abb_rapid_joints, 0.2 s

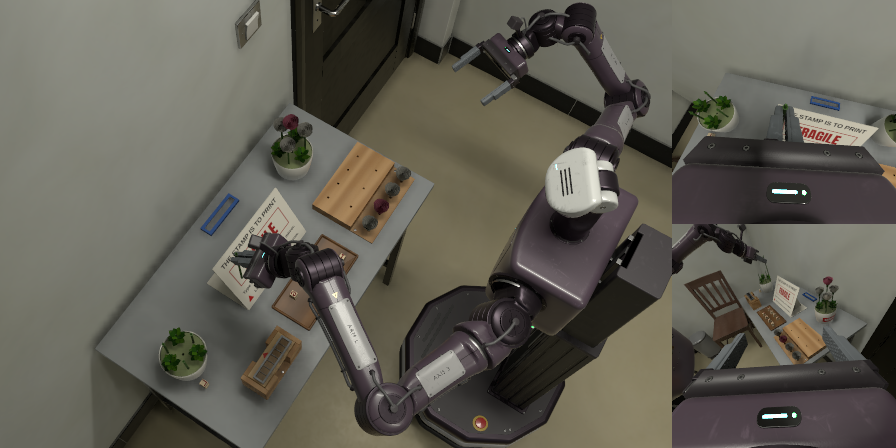R joints -12 67 56 123 -77 42 -101, 397 -268 1142, 41 83 -38, 87 -48 -13, 110. L joints 109 71 -93 106 -65 -24 -52, 621 368 1059, 75 13 -65, 17 -99 0, 4. Torso joints 649. Base. Camera 165 786 2565, 19 -37 -91, -84 -53 3
T_ROB_R: MoveAbsJ [-12.3,67.1,56.5,123.3,-76.5,42.0,-101.2], vmax, fine, tool0;
T_ROB_R: g_MoveTo 110.0;
T_ROB_L: MoveAbsJ [109.2,71.2,-93.0,105.6,-65.3,-23.8,-52.2], vmax, fine, tool0;
T_ROB_L: g_MoveTo 3.5;
Set_torso [648.9];
Set_base [0.0,0.0,0.0];

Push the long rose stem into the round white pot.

T_ROB_L: MoveAbsJ [107.7,75.4,-92.4,101.2,-62.1,-22.3,-58.9], vmax, fine, tool0;
T_ROB_L: g_MoveTo 0.5;
Set_base [0.1,0.0,0.0];
